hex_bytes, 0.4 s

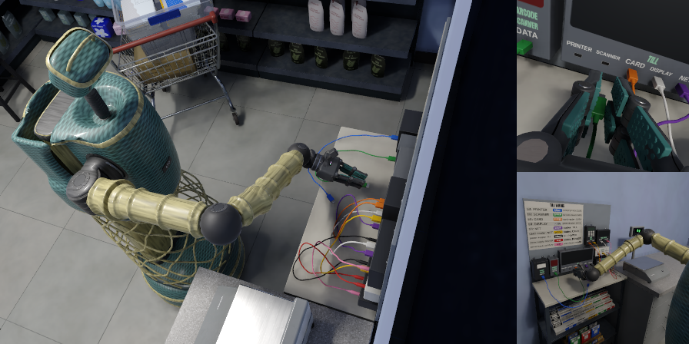R 140 1412 852, 89 31 -34, -36 0 -93, 15. Base. Camera 1503, -13 83 54, 99 15 0

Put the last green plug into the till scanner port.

8C08009A6800800800FFF800800800
